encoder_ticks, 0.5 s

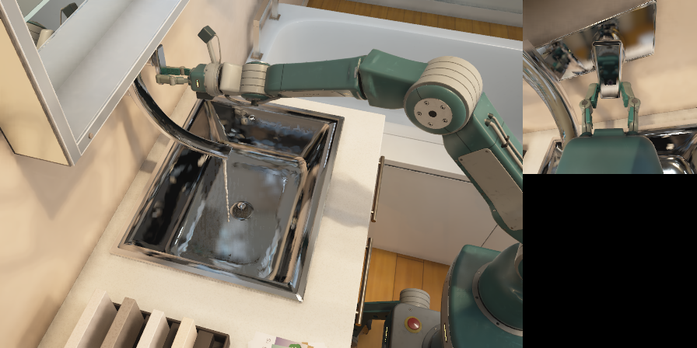R joints 16 44 72 137 26 53, 813 -171 363, 99 2 -11, -1 -97 -25, 32. Camera 424 537 992, 15 -62 -77, -97 -26 1
2234,2548,2866,3602,2341,2651,32

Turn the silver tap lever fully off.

2225,2543,2870,3579,2359,2902,0
